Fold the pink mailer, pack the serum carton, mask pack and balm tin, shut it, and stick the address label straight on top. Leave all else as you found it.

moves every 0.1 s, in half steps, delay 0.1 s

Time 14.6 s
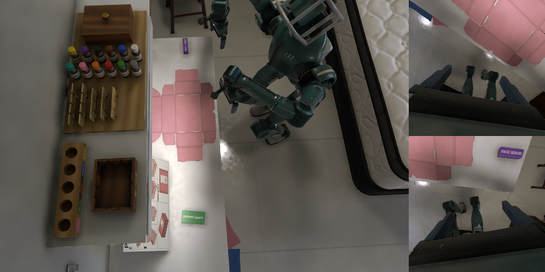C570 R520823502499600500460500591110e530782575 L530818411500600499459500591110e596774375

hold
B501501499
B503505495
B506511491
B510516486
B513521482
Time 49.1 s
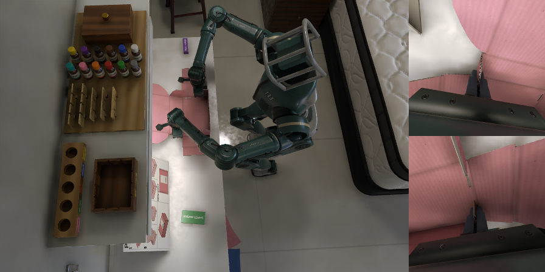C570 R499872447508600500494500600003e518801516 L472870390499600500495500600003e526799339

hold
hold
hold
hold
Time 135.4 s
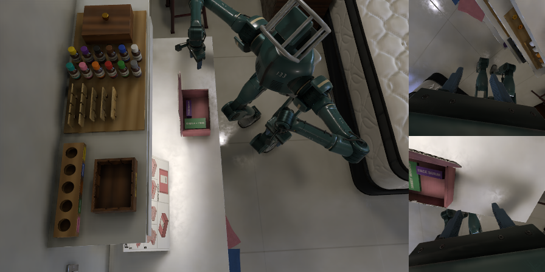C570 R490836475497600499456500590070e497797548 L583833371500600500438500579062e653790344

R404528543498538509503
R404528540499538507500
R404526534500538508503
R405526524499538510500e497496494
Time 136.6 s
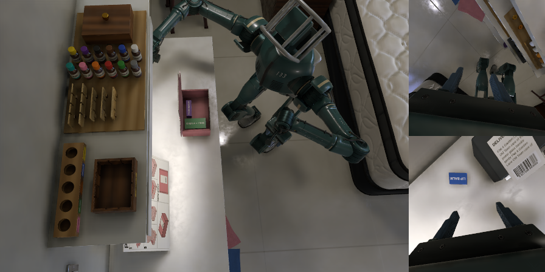C570 R431852478482598508537499593088e489798534 L583833370500600500438500579062e653789345

R416522459503534508500e475504391
R445512471502522507500e487506426
R477506484e494504465
Re498502493
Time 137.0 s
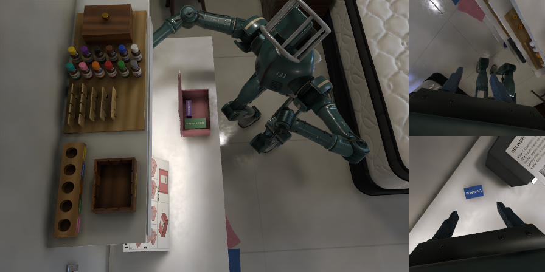C570 R416856471481597514555499584088e484798513 L583833370500600500438500579062e653789345

R497500497499500501500
hold
hold
hold
R486524509
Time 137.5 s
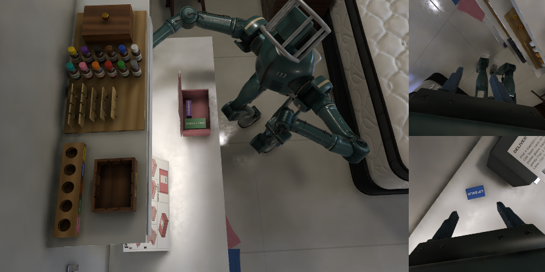C570 R416856471480597513555500583088e484799512 L583833370500600500438500579062e653789345

R470546518500502500500
R466558520
R471552517500502500497
R481544512
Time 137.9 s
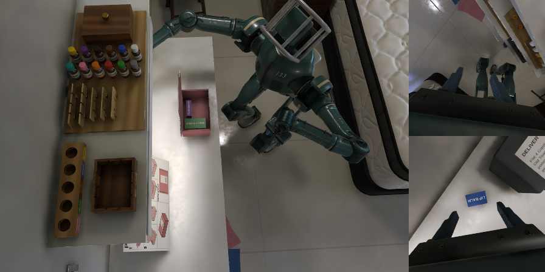C570 R411863473481597513556500583088e483803509 L583833370500600500438500579062e653790345

R486540509501500501497
R489538506
R493534505500500500497
R496520504
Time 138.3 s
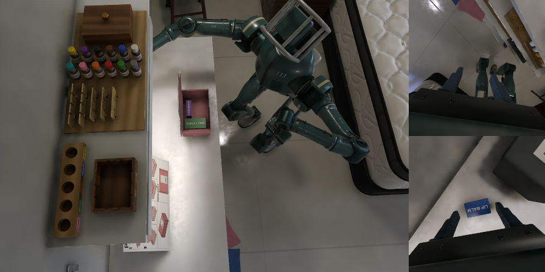C570 R408871475480597514556499583082e482808506 L583833370500600500438500579062e653789345

R499506501499500501497
hold
R500500500500500500497
R500500500
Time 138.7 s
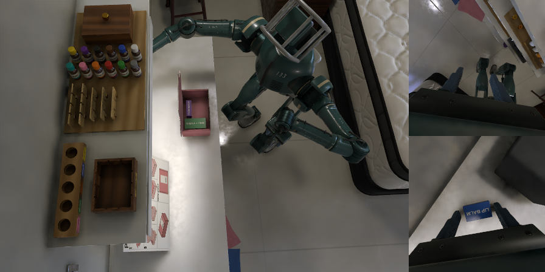C570 R407875476480597513556500583076e482810506 L583833370500600500438500579062e653789345

R500500500500500500497
hold
R500500500500500500497
hold
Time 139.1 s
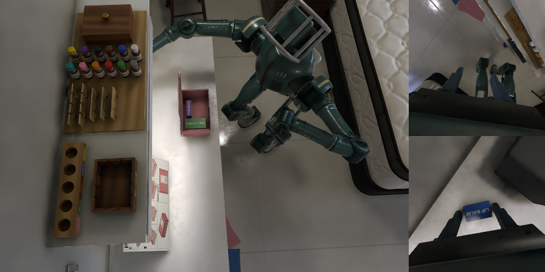C570 R407875476480597513556500583070e482810506 L583833370500600500438500579062e653789345

R500500500500500500497
R500500500
R500500500500500500497
hold
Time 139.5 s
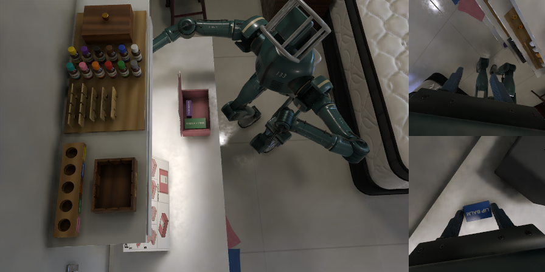C570 R407875476480597513556500583064e482810506 L583833370500600500438500579062e653789345

R500500500500500500497
hold
R500500500500500500497
hold
R500500500500500500497
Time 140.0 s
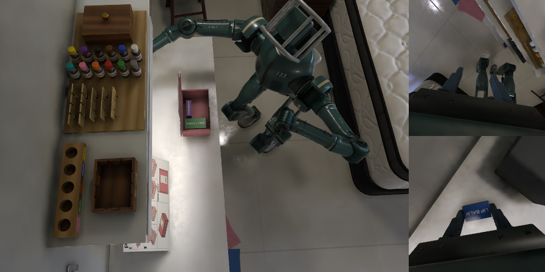C570 R407875476480597513556500583057e482810506 L583833370500600500438500579062e653789345

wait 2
R507470495
R515442492
R531430499500498500500
R550440508500494500500
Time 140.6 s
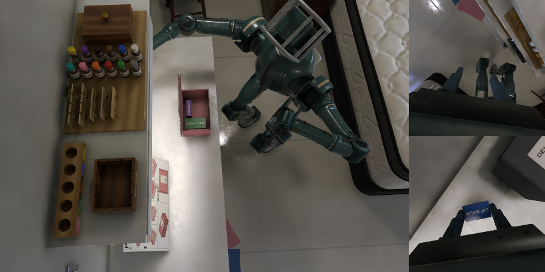C570 R409867475480597513556500583057e482806508 L583833370500600500438500579062e653789345

R573450521500490500500
R592456530501488499500e529468602
R604458535500486497500
R609460534500484497500
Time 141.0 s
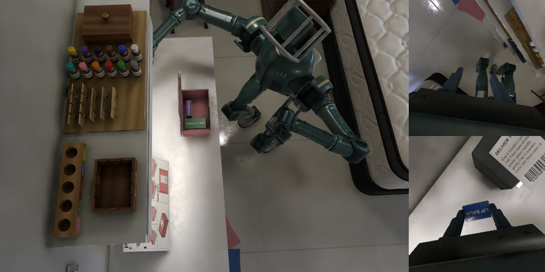C570 R426857480478597512550500587057e486799526 L583833370500600500438500579062e653790345

R608462533501484499500
R609464532501486499500
R612468526500486497500
R614474520500484497500
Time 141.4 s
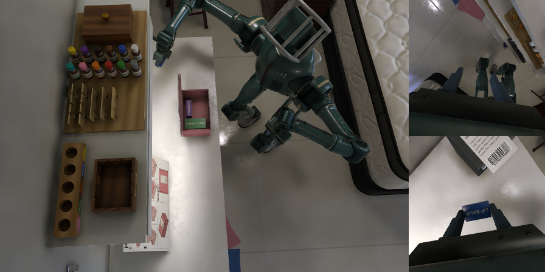C570 R448849486477597510540500592057e495800545 L583833370500600500438500579062e653790345

R617480511500484497500
R616488503500486497500
R617494490501486499500
R611498479501484499500
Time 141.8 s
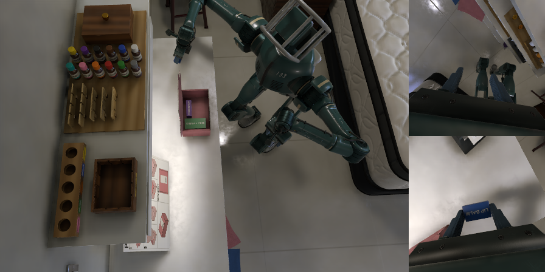C570 R473845488476597507529501596057e502805556 L583833370500600500438500579062e653790345

R599500463500484497500e491474483
R584500444500484497500
R561500421501484499500
R545502400501484499500
